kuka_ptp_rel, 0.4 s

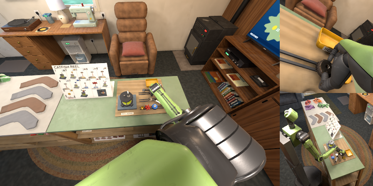R joints 4 25 84 -60 45, 490 -392 24, 0 0 -100, 77 -64 0, 20, tips 16 22 107, 17 71 108, 6 44 74, -10 40 66. Torso joints 816. Base. Head -31 56. Camera 111 -37 759, 48 -29 -83, -51 -86 0

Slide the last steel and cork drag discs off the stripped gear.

GRIP(4.6)
SET_thumb({thumb_x 0.9, thumb_y 2.6, thumb_z -1.0})
SET_index({index_x 0.6, index_y -3.2, index_z -1.9})
SET_middle({middle_x 0.0, middle_y 0.0, middle_z -3.1})
SET_ring({ring_x 0.0, ring_y 0.0, ring_z -3.1})
